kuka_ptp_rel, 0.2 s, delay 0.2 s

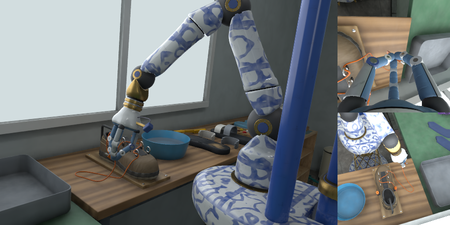R joints -12 19 20 121 18 32 -47, 399 266 114, 3 33 -94, 46 84 30, 0, tips 0 -5 147, 8 4 147, -9 4 146. Torso joints 501. Base. Camera -271 763 431, 67 -72 -20, -71 -69 9

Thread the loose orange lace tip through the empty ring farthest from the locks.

PTP_REL {A1 2.29, A2 -0.44, A3 -2.34, A4 0.64, A5 6.76, A6 3.58, A7 10.47}
